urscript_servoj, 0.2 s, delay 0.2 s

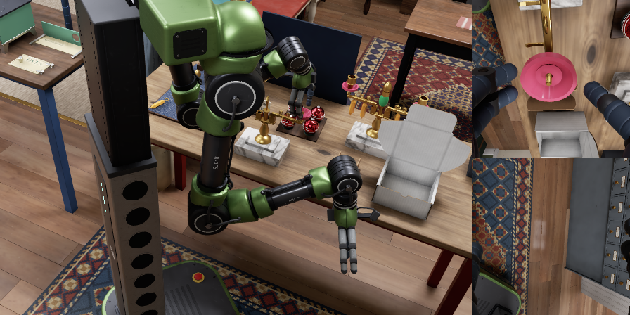R joints 20 -13 128 0 -103 100, 344 -412 159, -17 -61 -77, -51 -62 60, 126, tips 0 -75 146, 12 74 147, -12 74 147. L joints -17 6 123 -24 -95 -137, 509 122 233, 8 -13 -99, 84 54 -1, 61, tips 0 39 145, 12 -39 146, -12 -39 147. Torso joints 673. Base. Camera -312 -1025 1221, 34 67 -66, 91 -41 5
servoj([0.3571, -0.2192, 2.2265, 0.0033, -1.7960, 1.7404]) # right
rq_move(0) # right
set_thumb([0.000, -0.075, 0.146]) # right
set_index([0.012, 0.074, 0.147]) # right
set_middle([-0.012, 0.074, 0.147]) # right
servoj([-0.2974, 0.1024, 2.1445, -0.4237, -1.6530, -2.3883]) # left
rq_move(132) # left
set_thumb([0.000, 0.039, 0.145]) # left
set_index([0.012, -0.039, 0.146]) # left
set_middle([-0.012, -0.039, 0.147]) # left
set_torso([0.673])
set_base([0.000, 0.000, 0.0000])

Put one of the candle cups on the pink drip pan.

servoj([0.3576, -0.2206, 2.2283, 0.0036, -1.7958, 1.7401]) # right
servoj([-0.2055, 0.0019, 2.2772, -0.6805, -1.6910, -1.9309]) # left
rq_move(172) # left
set_thumb([0.000, 0.030, 0.145]) # left
set_index([0.012, -0.030, 0.147]) # left
set_middle([-0.012, -0.030, 0.147]) # left
